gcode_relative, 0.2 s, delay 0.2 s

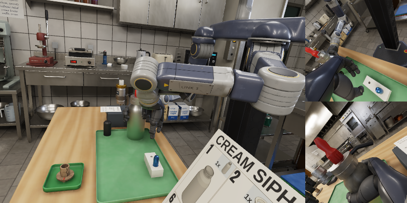R 482 22 957, 28 94 -18, 96 -28 2, 62, tips 15 11 124, 21 92 126, 5 83 125, -13 89 121, -27 97 106. L 465 215 978, 0 0 -100, 53 85 0, 33, tips 15 -23 125, 24 -70 125, 6 -70 125, -10 -40 66, -22 -39 60. Base. Camera 664 758 1266, -30 -90 -30, -95 29 9

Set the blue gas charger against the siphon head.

T1 G91 G1 X0.0 Y0.0 Z0.0 A0.0 B0.0 C0.0 S46.7
T2 G91 G1 X-0.4 Y7.5 Z-15.6 A0.0 B0.0 C0.0 S33.0
